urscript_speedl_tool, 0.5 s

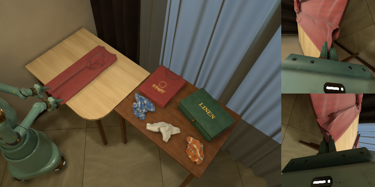R -626 1607 942, 54 58 61, 38 -81 44, 6. L -764 1606 1062, 54 58 61, -38 81 -44, 7. Base. Camera 1615, 1 84 54, 100 -2 0

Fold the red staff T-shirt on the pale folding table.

speedl(in_tool([-0.001, 0.008, -0.017, 0.03, 0.00, 0.00]), a=5) # right
rq_move(245) # right
speedl(in_tool([0.000, -0.008, -0.017, -0.04, 0.00, 0.00]), a=5) # left
rq_move(245) # left
set_base([0.000, 0.000, 0.000])
